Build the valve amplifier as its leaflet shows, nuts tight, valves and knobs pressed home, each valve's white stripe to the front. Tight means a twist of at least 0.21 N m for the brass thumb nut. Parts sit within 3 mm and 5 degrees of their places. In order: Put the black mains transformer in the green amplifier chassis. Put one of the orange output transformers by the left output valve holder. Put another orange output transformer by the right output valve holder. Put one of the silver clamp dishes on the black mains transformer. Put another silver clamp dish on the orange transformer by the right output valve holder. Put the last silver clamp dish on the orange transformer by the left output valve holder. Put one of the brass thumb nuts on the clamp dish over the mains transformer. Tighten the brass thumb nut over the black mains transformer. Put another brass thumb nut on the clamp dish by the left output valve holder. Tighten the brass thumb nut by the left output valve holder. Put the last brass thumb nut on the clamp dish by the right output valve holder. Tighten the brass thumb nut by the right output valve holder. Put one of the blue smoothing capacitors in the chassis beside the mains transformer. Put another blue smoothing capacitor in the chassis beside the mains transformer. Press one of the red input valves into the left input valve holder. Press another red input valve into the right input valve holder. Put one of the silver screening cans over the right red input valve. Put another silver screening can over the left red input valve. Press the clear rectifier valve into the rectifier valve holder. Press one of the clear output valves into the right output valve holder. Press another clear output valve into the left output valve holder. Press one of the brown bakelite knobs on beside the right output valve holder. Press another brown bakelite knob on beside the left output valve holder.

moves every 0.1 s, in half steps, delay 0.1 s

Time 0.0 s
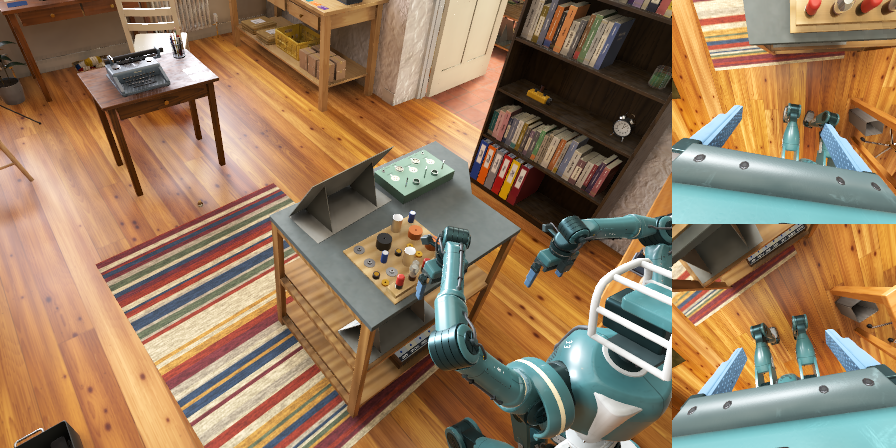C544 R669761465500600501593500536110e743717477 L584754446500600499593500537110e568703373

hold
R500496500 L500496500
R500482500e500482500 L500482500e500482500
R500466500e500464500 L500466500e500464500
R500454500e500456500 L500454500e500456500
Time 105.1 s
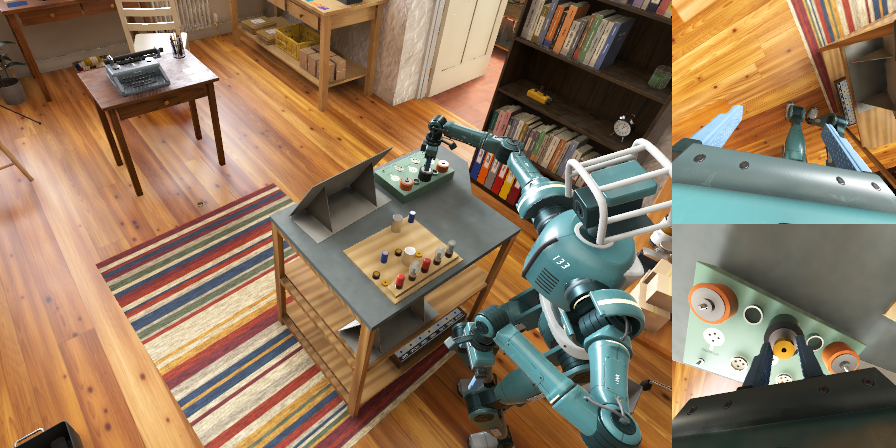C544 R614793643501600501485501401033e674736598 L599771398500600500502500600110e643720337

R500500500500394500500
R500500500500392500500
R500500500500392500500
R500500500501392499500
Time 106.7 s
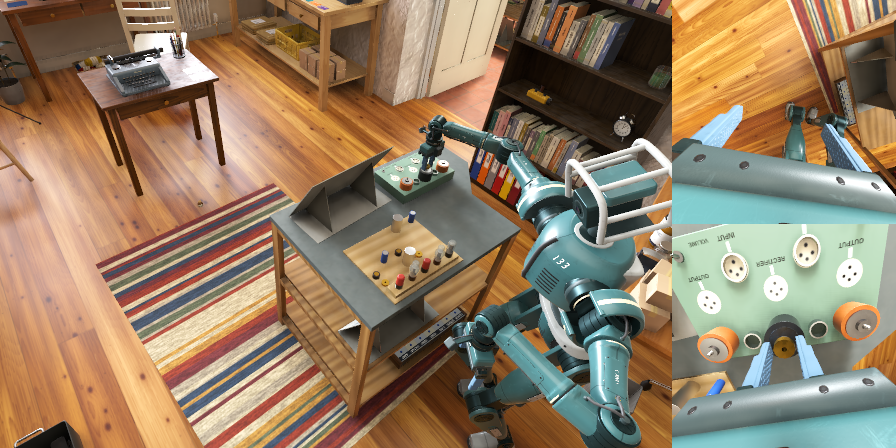C544 R614792643500600501579499561031e674736598 L599771398500600500502500600110e643720337

R500500500500584500500
R500500500500604500500
R500500500500608500500
R500500500500608500500
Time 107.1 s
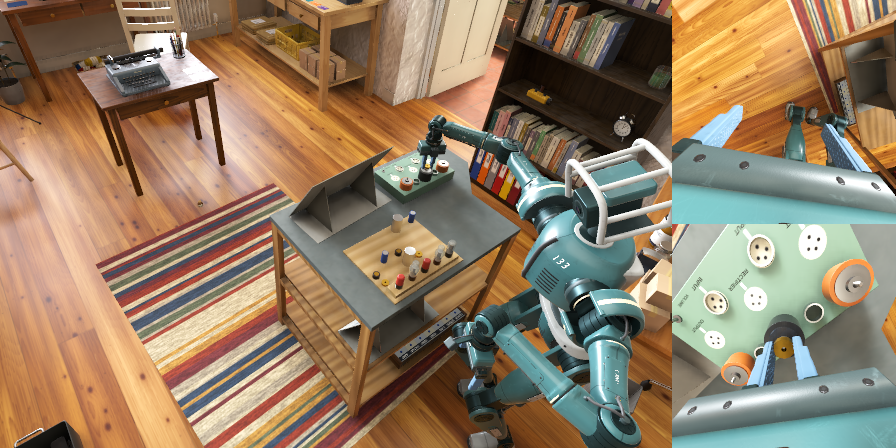C544 R614792643501600501600499505025e674736598 L599771398500600500502500600110e643720337

R500500500500608500504
R500500500500608500500
R500500500500608500500
R501500499500608500500
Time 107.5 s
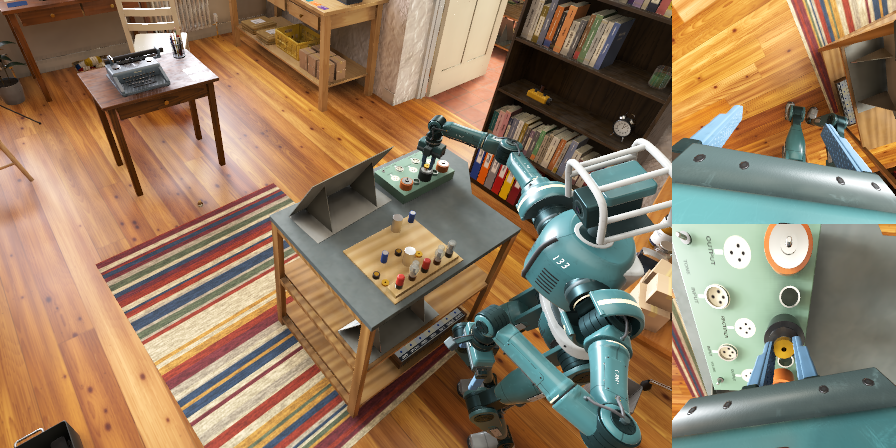C544 R613793643501600501573500431025e673736598 L599771398500600500502500600110e643720337

R501500499500606500500
R501500499500606500500
R501500499501608501500
R501500499501608501500
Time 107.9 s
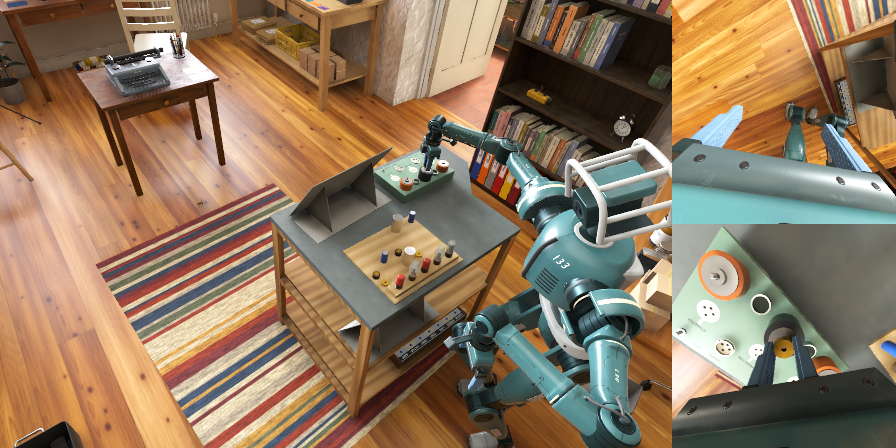C544 R613793643501600501491501400025e673736598 L599771398500600500502500600110e643720337

R501500499500608500500
R501500499500608500500
R501500499500606500500
R501502499500606500500
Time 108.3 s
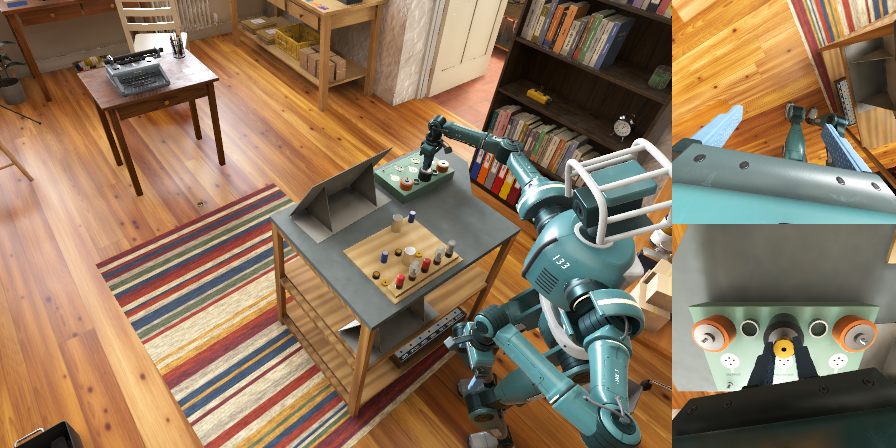C544 R613793643501600501422501438025e673736598 L599771398500600500502500600110e643720337

R501502499500608500500
R501502499500608500500
R501502499499608501500
R500502497499608501500
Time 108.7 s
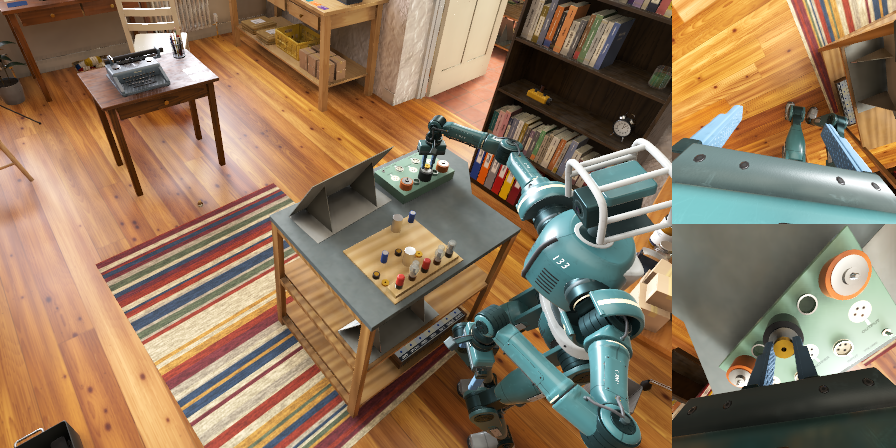C544 R614793643501600501400501504025e673736598 L599771398500600500502500600110e643720337

R500502497500608500500
R500502497500606500500
R500502497500606500500
R500502497500608500500
